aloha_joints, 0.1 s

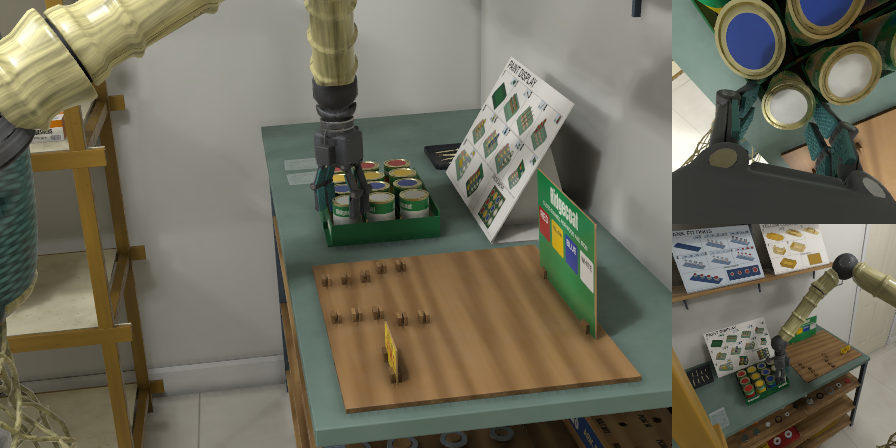R joints 117 11 34 94 -55 -45 40, 775 -46 928, 0 -1 -100, 23 -97 1, 71. Torso joints 735. Base. Camera -255 -1405 1574, 55 74 -37, 79 -61 -5
[2.044, 0.196, 0.587, 1.635, -0.966, -0.779, 0.704, 0.64, 0.735, 0.000, 0.000, 0.000]

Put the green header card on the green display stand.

[2.074, 0.212, 0.603, 1.647, -0.956, -0.807, 0.697, 0.64, 0.734, 0.000, 0.000, 0.000]
